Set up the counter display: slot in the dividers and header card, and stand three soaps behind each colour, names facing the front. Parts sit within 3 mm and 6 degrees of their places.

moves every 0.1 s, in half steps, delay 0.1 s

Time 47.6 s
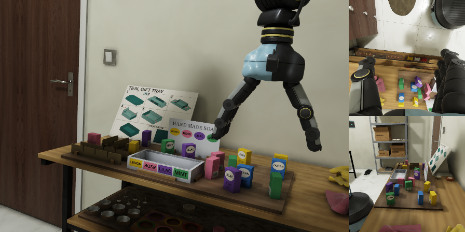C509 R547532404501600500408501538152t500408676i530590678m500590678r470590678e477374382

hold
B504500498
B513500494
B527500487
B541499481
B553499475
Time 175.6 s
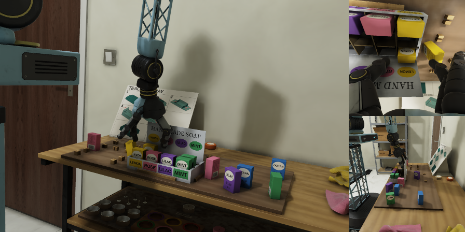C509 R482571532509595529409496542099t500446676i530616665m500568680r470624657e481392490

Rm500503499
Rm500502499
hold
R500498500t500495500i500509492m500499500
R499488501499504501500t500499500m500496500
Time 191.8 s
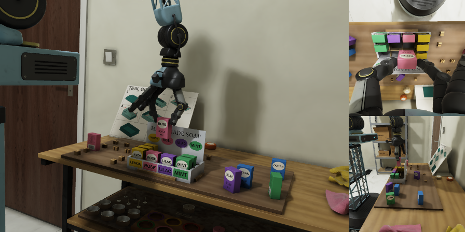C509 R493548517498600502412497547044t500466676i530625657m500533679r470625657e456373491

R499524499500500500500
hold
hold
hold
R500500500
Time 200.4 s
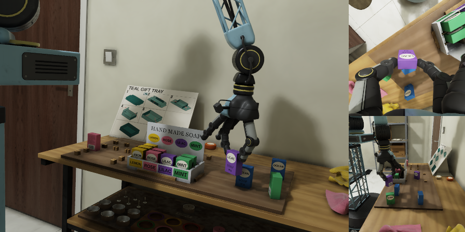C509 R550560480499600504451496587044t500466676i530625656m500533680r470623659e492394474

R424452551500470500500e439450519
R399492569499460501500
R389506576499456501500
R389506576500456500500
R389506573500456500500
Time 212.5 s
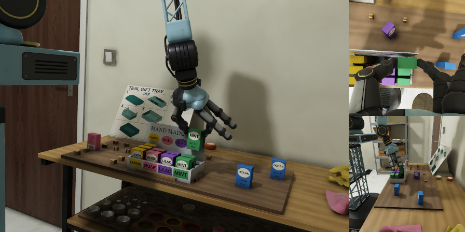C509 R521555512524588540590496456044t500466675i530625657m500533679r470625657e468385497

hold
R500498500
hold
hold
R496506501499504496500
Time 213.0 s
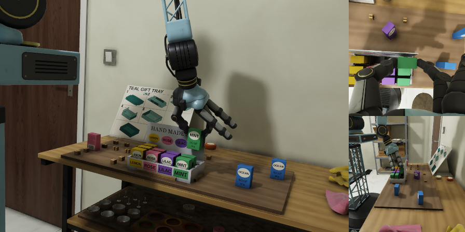C509 R521554512524588540590496456044t500466675i530625657m500533679r470625657e468385497

R493512501497504494500
R492522503496504496500
R497526500
R501534499
R500536500
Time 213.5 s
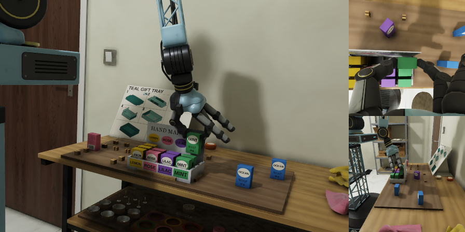C509 R520559512527589538588493454044t500466675i530625657m500533679r470625657e467388503

R499540501
R500540500
R500542500
R500540500e520540520
R499536499
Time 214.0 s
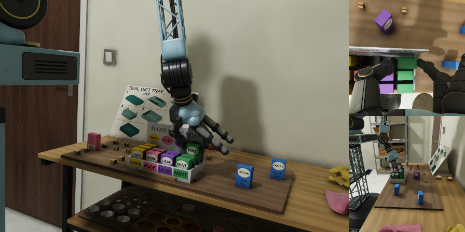C509 R520570512527589538588493454044t500466675i530625657m500533679r470625657e472400511

R500530497
R499524499
R499518501
R500510500
hold
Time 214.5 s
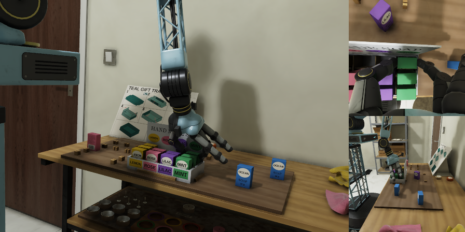C509 R520576512527589538588493454044t500466675i530625657m500533679r470625657e475405513

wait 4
R500500500
hold
hold
Rt500499500m500497499
Rt500499500m500499500
Rm500501500
R500496500
R500484500t500499500m500501500
R500468500m500501500
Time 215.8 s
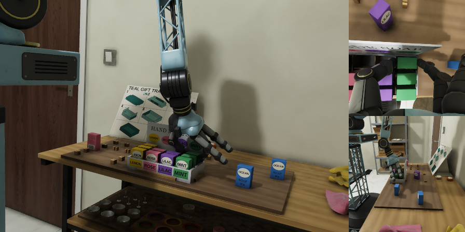C509 R520576512527589538588493454046t500465675i530625657m500535679r470625657e475406513

R500440500t500494500m500505500
R500414500t500491500m500508499
R500390500e429408464
R501380504500496500500m500504499e407414481
R500394523499482501500t500498501e421424475
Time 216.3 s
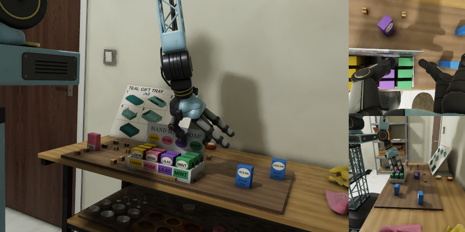C509 R520559512528588538588493453060t500458675i530625657m500541679r470625657e466390506

R500418542497464503500e454442458
R505466566496446504500e496482479
R505510589496432504500m500499500e523526517
R501540607493424504500
R502546609493422504500
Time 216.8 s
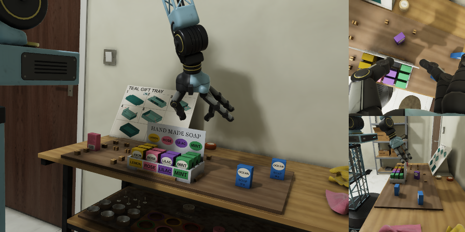C509 R520546527509590543600494492063t500456676i530625657m500542678r470625657e459384505

R501548605493426501500
R501556599494432500500e523582568
R500572568497454500500e529580556
R500584531e537572537
R500574503
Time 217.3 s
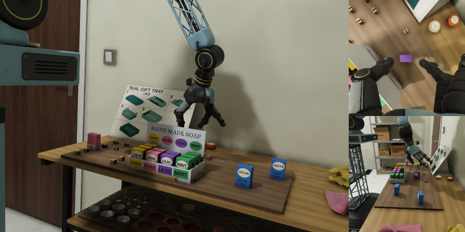C509 R521558548486592536590496544063t500456676i530625657m500542678r470625657e464400518

R500552497
R500524497
R499508499
hold
hold
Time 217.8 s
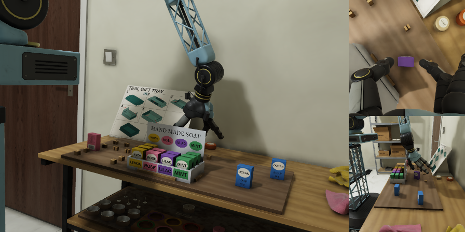C509 R520569549486592537589496545063t500456676i530625657m500542678r470625657e469408520

hold
R500514500500498500500m500499500
R500528500t500504499i500498502m500493499r500498501
R500538500t500502500i500499500m500498500r500499500
R501534499500498500500t500504499i500499501m500495499r500499500
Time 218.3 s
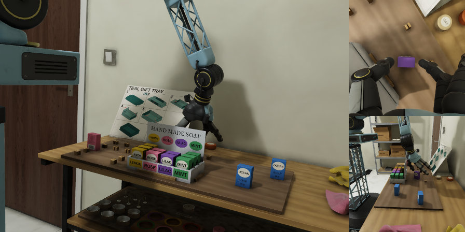C509 R520573549485592536589496545058t500457676i530624657m500539678r470624658e471410521

R500520497t500501500i500501499m500501500r500502499
Rr500501500
hold
Rr500499501
hold
Rt500507500m500496501
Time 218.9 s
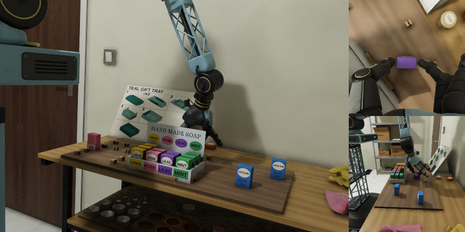C509 R521577549485592536589496546057t500459676i530625657m500539678r470625657e473413521

hold
Rm500495500
Rm500494500
Rt500502500m500494500
Rt500503500
Rm500494500
Rt500504500m500494499
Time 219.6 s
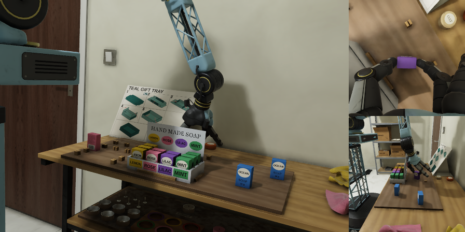C509 R521576549485592536589496546044t500464676i530625657m500532679r470625657e473413521

Rt500505500
Rt500506500
Rt500506499
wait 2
R500488500
R500470500e479478502
R500440500
R497416500
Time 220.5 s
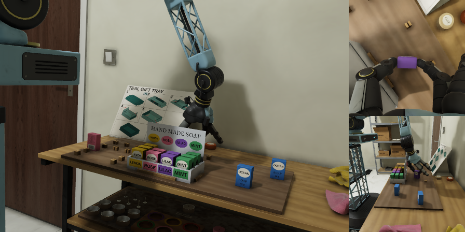C509 R521573548485592536589496546044t500466676i530625657m500533679r470625657e471411521

R500390497500504500500
R496382490499512501500e440414472
R486388466499534501500e430406462
R473402442499556501500
R467414422500568500500
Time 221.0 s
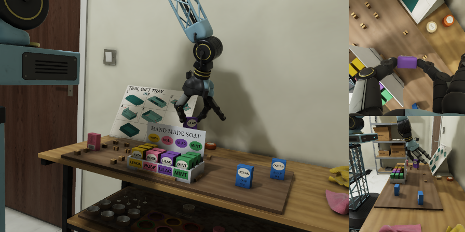C509 R519547544491592538595496532044t500466676i530625657m500533679r470625657e459392515

R466416418500570500500
R464420420499570501500
R464428422499570501500e415422430
R468462430499562501500e437448452
R474504441499550501500e473480482
